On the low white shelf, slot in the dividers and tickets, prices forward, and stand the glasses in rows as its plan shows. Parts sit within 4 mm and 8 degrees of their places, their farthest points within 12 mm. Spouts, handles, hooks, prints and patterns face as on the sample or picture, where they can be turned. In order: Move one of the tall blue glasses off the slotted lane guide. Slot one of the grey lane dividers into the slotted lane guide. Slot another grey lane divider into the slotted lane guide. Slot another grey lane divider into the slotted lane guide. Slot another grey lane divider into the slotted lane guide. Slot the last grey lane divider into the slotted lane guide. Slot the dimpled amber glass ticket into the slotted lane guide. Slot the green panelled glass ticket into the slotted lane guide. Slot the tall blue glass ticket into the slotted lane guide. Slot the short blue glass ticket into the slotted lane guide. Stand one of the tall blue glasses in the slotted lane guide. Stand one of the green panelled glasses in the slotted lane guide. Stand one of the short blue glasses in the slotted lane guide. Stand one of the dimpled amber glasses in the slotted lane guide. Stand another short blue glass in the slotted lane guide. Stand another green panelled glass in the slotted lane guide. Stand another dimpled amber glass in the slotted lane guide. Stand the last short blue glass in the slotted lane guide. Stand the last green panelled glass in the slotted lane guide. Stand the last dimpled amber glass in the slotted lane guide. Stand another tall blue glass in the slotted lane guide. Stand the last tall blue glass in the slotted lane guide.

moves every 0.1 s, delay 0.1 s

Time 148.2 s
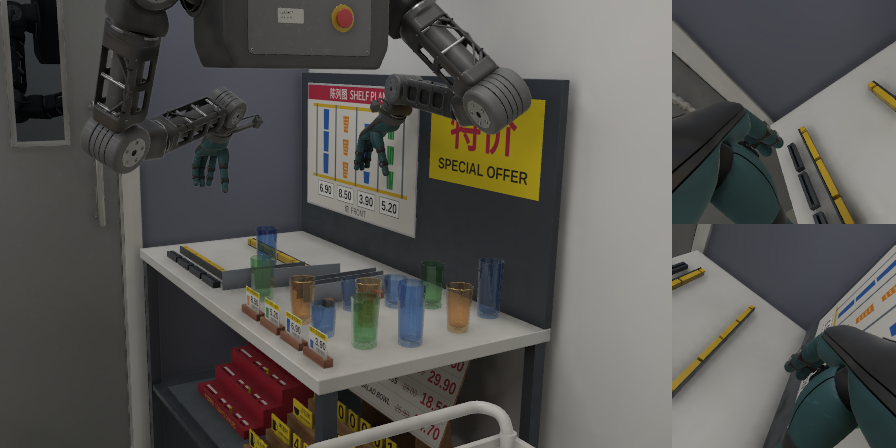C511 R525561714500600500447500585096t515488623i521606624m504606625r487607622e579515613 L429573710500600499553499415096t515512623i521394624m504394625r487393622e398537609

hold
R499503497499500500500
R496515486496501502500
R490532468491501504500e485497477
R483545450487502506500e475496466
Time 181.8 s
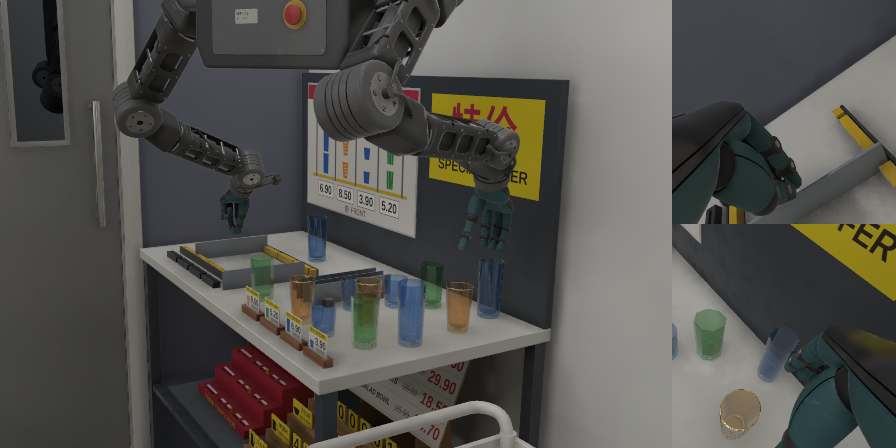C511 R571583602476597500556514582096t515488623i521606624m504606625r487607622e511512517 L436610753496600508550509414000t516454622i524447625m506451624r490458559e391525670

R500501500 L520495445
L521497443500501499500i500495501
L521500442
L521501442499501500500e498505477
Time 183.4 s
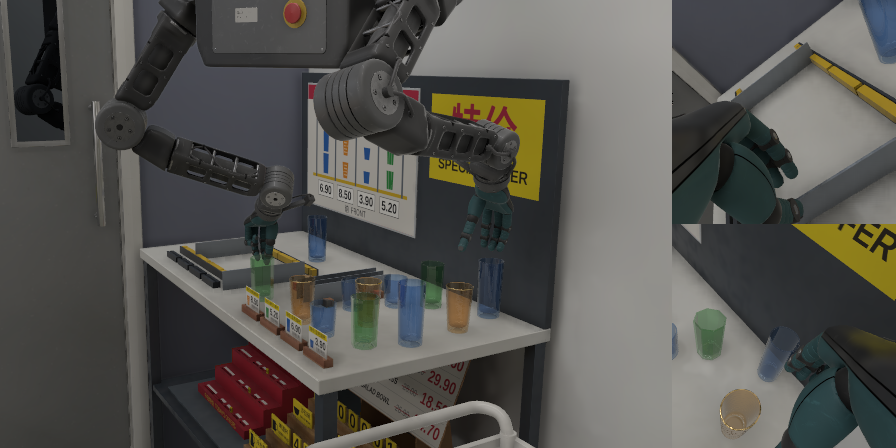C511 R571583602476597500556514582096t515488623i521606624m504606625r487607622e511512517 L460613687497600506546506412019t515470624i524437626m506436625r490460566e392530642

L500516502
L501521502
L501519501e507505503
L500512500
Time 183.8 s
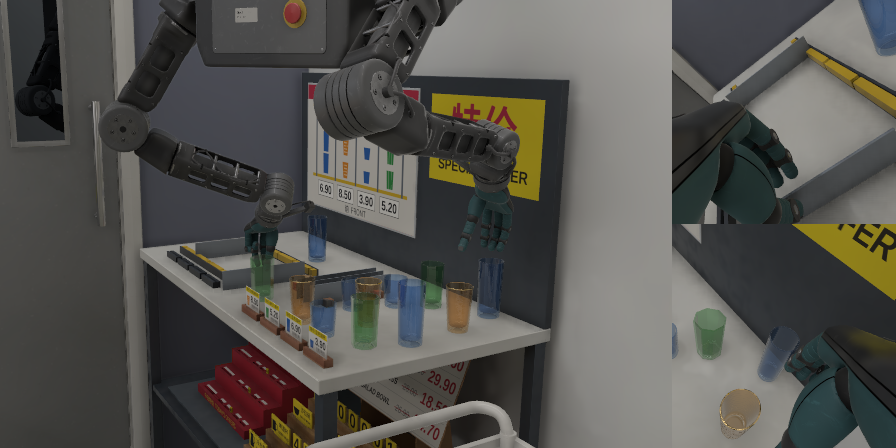C511 R571583601476597500556514582096t515488623i521606624m504606625r487607622e511512517 L460618688497600505546506412019t515470624i524437626m506436625r490460566e394532642

hold
hold
Lt500494500i500506499m500504500
hold
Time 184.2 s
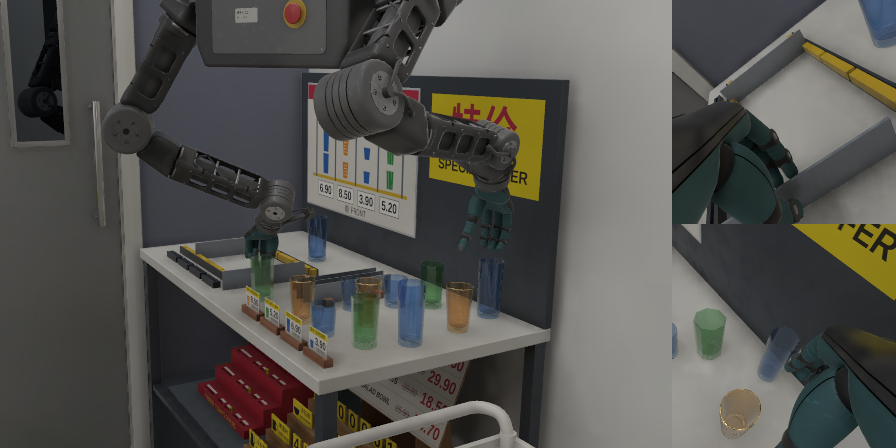C511 R571583601476597500556514582096t515488623i521606624m504606625r487607622e511512517 L460621688497600505546506412019t515470624i524437626m506437625r490460566e395532642

Lt500494500i500506500m500504500
Lt500495500i500504500m500504500
Lt500495500i500504500m500504500
Lt500495500i500505500m500505500
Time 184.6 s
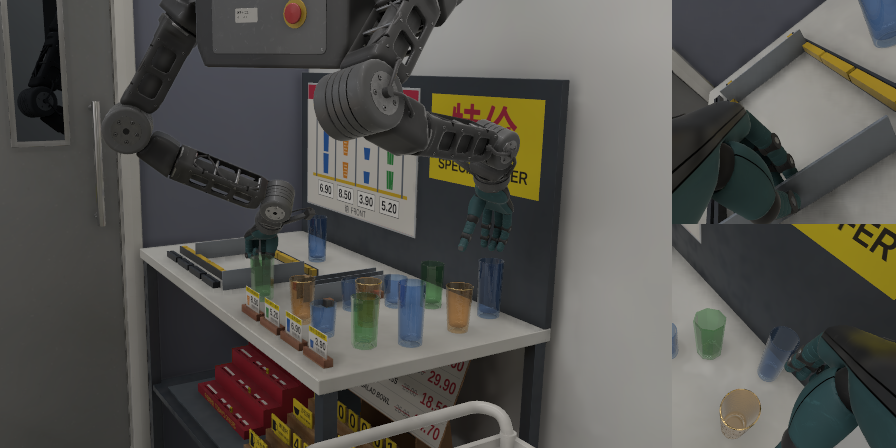C511 R571583601476597500556514582096t515488623i521606624m504606625r487607622e511512517 L460621688497600505546506412005t515463625i524444625m506442625r490460566e395532642

Lt500495500i500505500m500505500
Lt500500499i500500499m500505500
Lt500495498i499503498m500501499
Lt501487496i498506498m500502498r500499498
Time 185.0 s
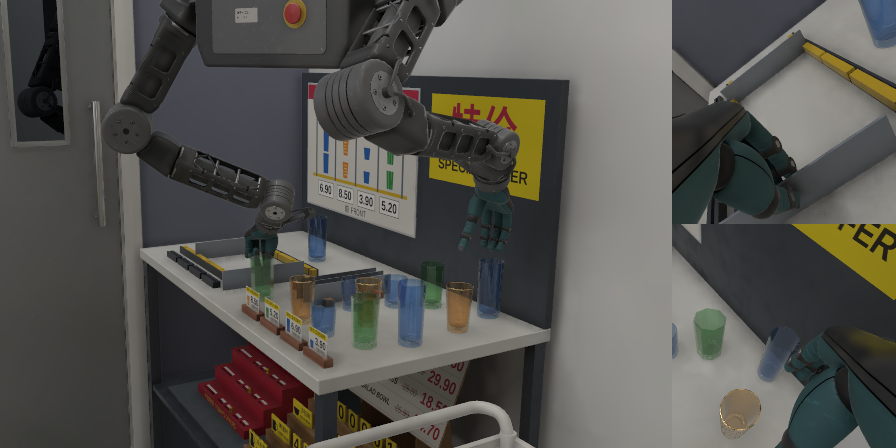C511 R571583601476597500556514582096t515488623i521606624m504606625r487607622e511512517 L460620688497600505546506412001t515462625i524446625m506447626r490460566e395532642

Lt502481494i498508498m500505497r500500497
Lt502481493i498510497m499507497r500500497
L500499500m499508496r500500497
L500493500i497511496r500500497
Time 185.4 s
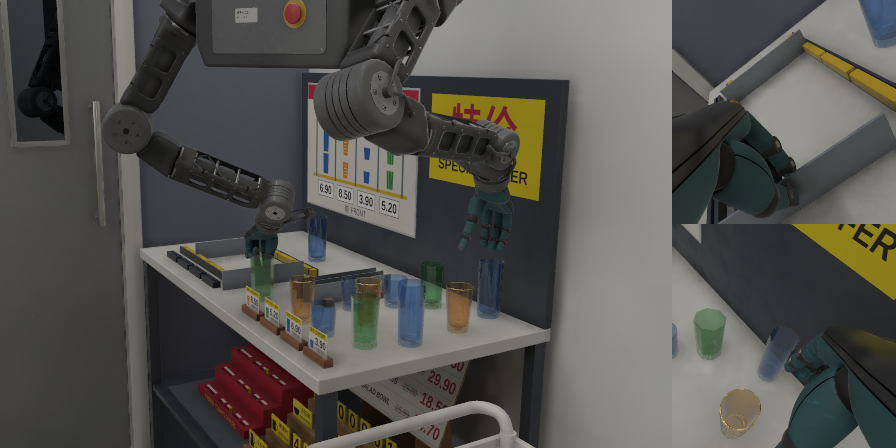C511 R571583601476597500556514582096t515488623i521606624m504606625r487607622e511512517 L460621688497600505546506412000t515459625i524446626m506446625r490460563e395532642

L500485500r500500497
L500481501r500499497
L500482500
L500489500i498510496r500499497
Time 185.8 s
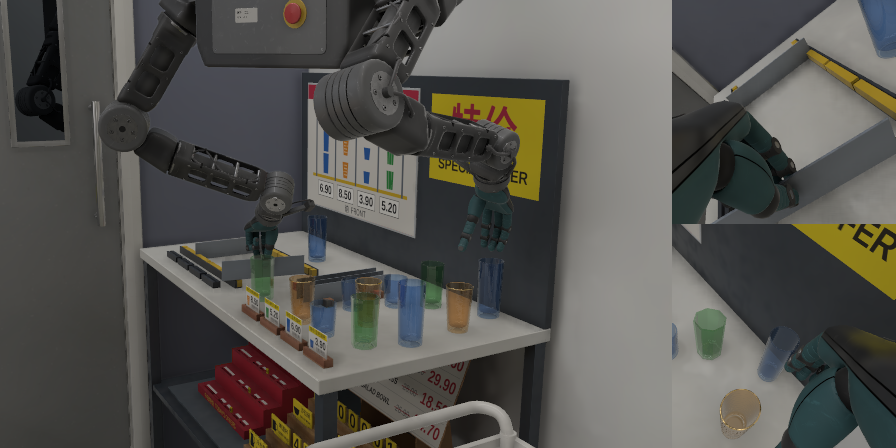C511 R571583601476597500556514582096t515488623i521606624m504606625r487607622e511512517 L460615688497600505546506412000t515459625i523447626m506446625r490459559e393531642

hold
hold
Lr500499499
hold
L498496504
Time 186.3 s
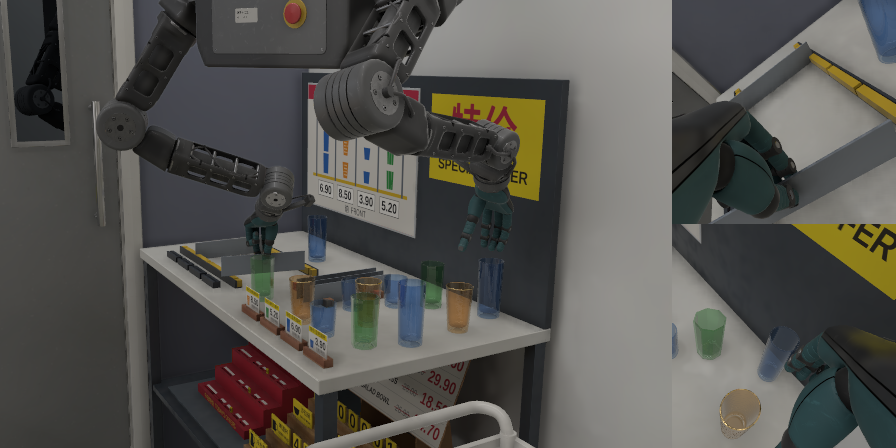C511 R571583601476597500556514582096t515488623i521606624m504606625r487607622e511512517 L460613688497600505546506412000t515459625i524447626m506446625r490458556e392531642

L495490510500499500500
L489485523
L483485538501499500500e487490520
L478488549501499500500e486488525
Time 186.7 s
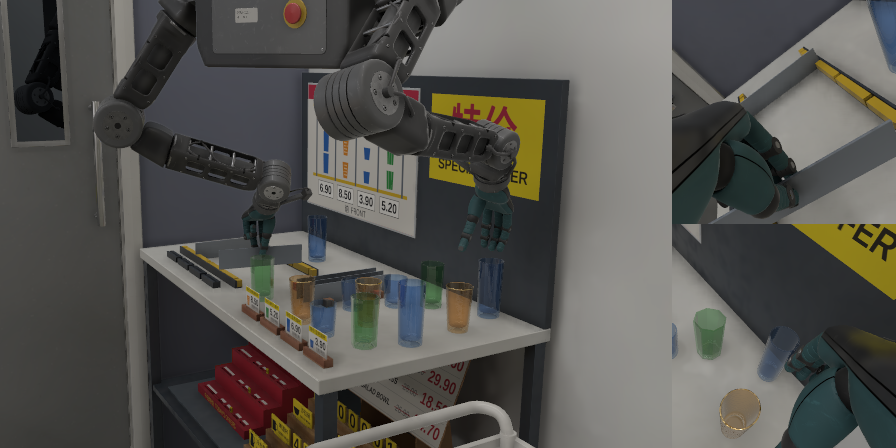C511 R571583601476597500556514582096t515488623i521606624m504606625r487607622e511512517 L457609693497600505547506412000t515459625i524447626m506446625r490458556e390529644

L476491554501499500500e488487526
L476493553501499500500e491488523
L476495554501498500500e493489523
L476496554
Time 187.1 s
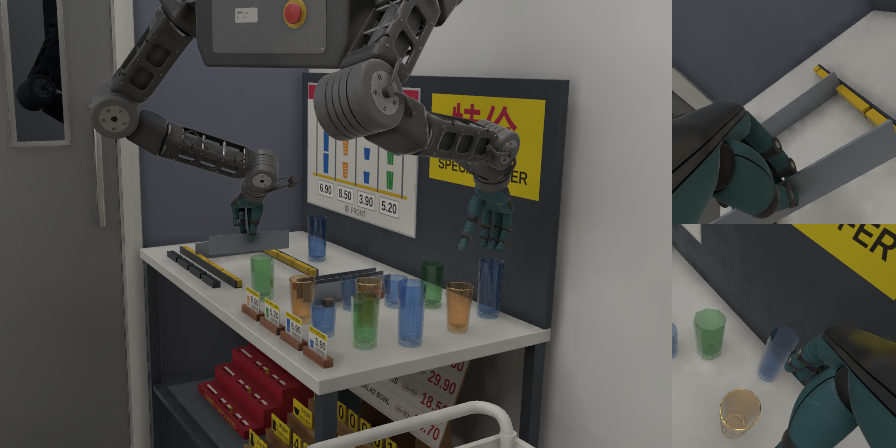C511 R571583601476597500556514582096t515488623i521606624m504606625r487607622e511512517 L448606714497600507548507413000t515459625i524447626m506446625r490458556e385524654

L476496554501499500500
L475497553501499500500
L475498554501498500500
L476498554e503494522
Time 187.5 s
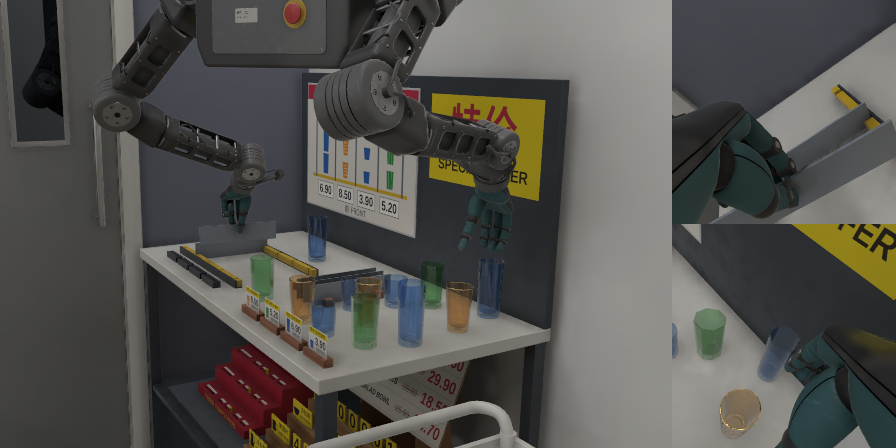C511 R571583601476597500556514582096t515488623i521606624m504606625r487607622e511512517 L438605736497600508550508414000t515459625i524447626m506446625r490458556e384521662

L476499554501499500500e505495523
L475501554502499500500e508497522
L475504553e512501521
L477507550501499500500e516503520
